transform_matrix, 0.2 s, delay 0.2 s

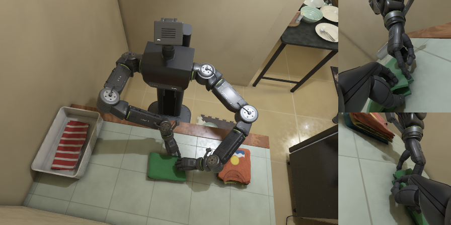R 455 114 872, 0 0 -100, 80 60 0, 0, tips 28 66 79, 24 92 102, 4 34 54, -9 31 50, -19 31 46. L 525 173 880, 2 -31 -95, -7 95 -31, 27, tips 13 -20 105, 17 -60 105, 3 -60 105, -10 -58 103, -23 -60 92. Base. Camera 760 122 1909, -46 -7 -89, -18 98 2
right matrix: -0.601 0.799 0.004 0.455 0.799 0.601 0.002 0.114 -0.001 0.004 -1.000 0.872; gripper: 0.000; thumb: 0.028 0.066 0.079; index: 0.024 0.092 0.102; middle: 0.004 0.034 0.054; ring: -0.009 0.031 0.050; little: -0.019 0.031 0.046
left matrix: -0.997 -0.069 0.021 0.525 -0.072 0.949 -0.308 0.173 0.001 -0.309 -0.951 0.880; gripper: 0.027; thumb: 0.013 -0.020 0.105; index: 0.017 -0.060 0.105; middle: 0.003 -0.060 0.105; ring: -0.010 -0.058 0.103; little: -0.023 -0.060 0.092
base: 0.000 0.000 0.000

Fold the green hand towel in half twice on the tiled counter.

right matrix: -0.601 0.799 0.000 0.455 0.799 0.601 -0.001 0.114 -0.001 -0.001 -1.000 0.871; thumb: 0.027 0.066 0.079; index: 0.024 0.091 0.103
left matrix: -0.997 -0.068 0.022 0.525 -0.072 0.944 -0.322 0.171 0.001 -0.323 -0.947 0.879; gripper: 0.009; thumb: 0.013 -0.031 0.102; index: 0.018 -0.054 0.104; middle: 0.003 -0.055 0.105; ring: -0.010 -0.053 0.102; little: -0.023 -0.055 0.092
